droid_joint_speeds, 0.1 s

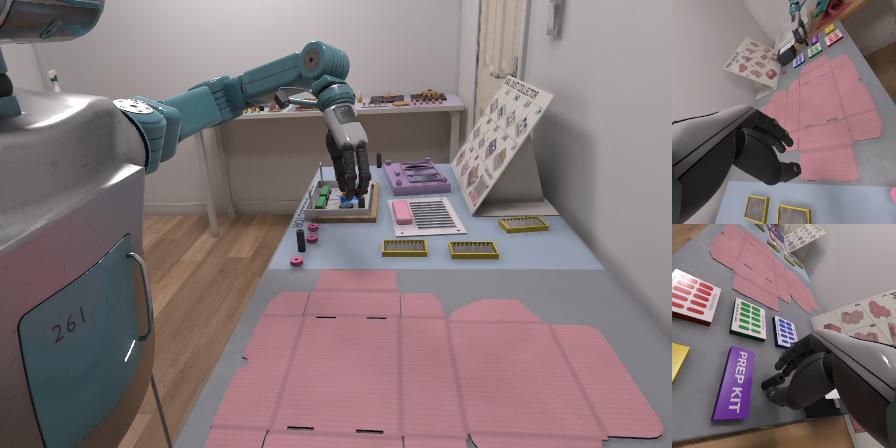R joints 85 90 -78 107 116 -56 -51, 457 -395 46, 0 0 -100, 54 84 0, 27, tips 15 26 124, 24 68 125, 7 68 125. L joints 83 90 -53 119 116 -71 -30, 431 334 167, 0 0 -100, -51 86 0, 26, tips 15 -26 125, 23 -67 126, 6 -68 126. Torso joints 168. Base. Camera 510 -414 418, -13 91 -39, 99 11 -6

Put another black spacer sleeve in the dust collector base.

[-0.01, 0.00, -0.01, -0.02, 0.01, 0.01, -0.03, 0.82, 0.000, 0.000, 0.000, 0.000, 0.000, 0.000, 0.000, 0.000, 0.000, 0.00, 0.00, 0.00, 0.00, 0.00, 0.00, 0.00, 0.72, 0.000, 0.000, 0.000, 0.000, 0.000, 0.000, 0.000, 0.000, 0.000, 0.000, 0.000, 0.000, 0.00]
